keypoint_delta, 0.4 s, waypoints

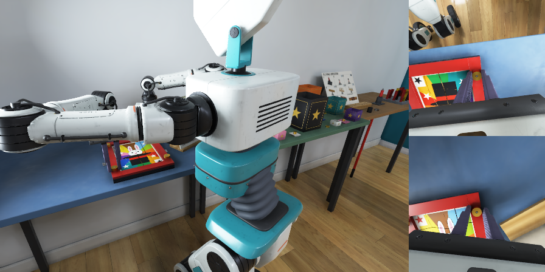R -246 461 995, 0 100 0, 99 0 17, 33. L -328 462 707, 0 100 0, -87 0 -50, 24. Base. Camera 1323, 1 42 91, 100 -3 0

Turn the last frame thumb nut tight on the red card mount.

R500501499523500498478500503 L500500501509499503489500492 B500500500
